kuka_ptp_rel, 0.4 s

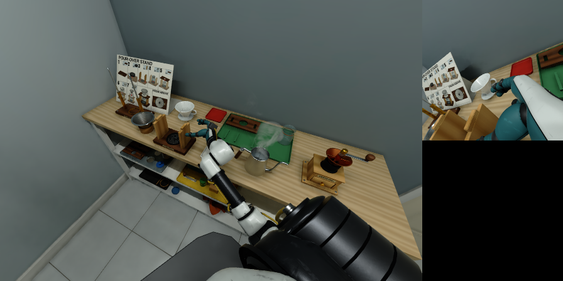R joints 3 13 109 -12 -36 105, 562 -302 143, 85 44 -30, 46 -89 -2, 88, tips 15 -4 124, 24 99 126, 6 98 125, -10 40 66, -22 39 60. Torso joints 329. Base. Head -35 44. Camera 81 -50 630, 56 -41 -73, -57 -82 3

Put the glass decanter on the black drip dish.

PTP_REL {A1 -3.05, A2 11.77, A3 6.21, A4 -0.34, A5 -18.96, A6 7.22}
GRIP(86.9)
SET_thumb({thumb_x 0.2, thumb_y -0.3, thumb_z 0.7})
SET_index({index_x -0.1, index_y -1.1, index_z 0.3})
